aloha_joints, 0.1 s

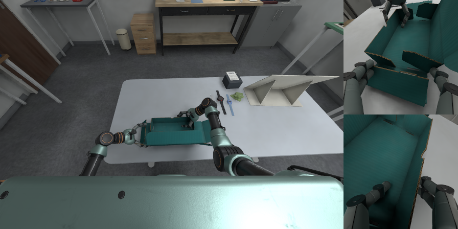R joints 22 -2 63 39 -90 -31, 515 -67 27, -6 65 -75, 87 40 28, 43, tips 0 -30 145, 12 30 146, -12 31 147. L joints -18 20 107 66 -62 4, 403 164 62, 37 -69 -62, -93 -29 -23, 117, tips 0 70 145, 12 -63 147, -12 -65 147. Torso joints 743. Base. Head 0 57. Camera 118 3 741, 54 0 -84, 0 -100 0
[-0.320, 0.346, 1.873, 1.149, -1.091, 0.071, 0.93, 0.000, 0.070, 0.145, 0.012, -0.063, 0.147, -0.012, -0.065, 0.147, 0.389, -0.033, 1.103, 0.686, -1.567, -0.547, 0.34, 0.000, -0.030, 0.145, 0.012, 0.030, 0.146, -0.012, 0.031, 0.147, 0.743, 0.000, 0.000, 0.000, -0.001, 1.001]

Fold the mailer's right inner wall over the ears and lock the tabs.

[-0.272, 0.323, 1.867, 1.120, -1.150, 0.127, 0.81, 0.000, 0.070, 0.146, 0.012, -0.059, 0.147, -0.012, -0.060, 0.147, 0.376, -0.033, 1.080, 0.691, -1.527, -0.578, 0.42, 0.000, -0.042, 0.148, 0.012, 0.025, 0.146, -0.012, 0.031, 0.146, 0.742, 0.000, 0.000, 0.000, -0.002, 1.001]
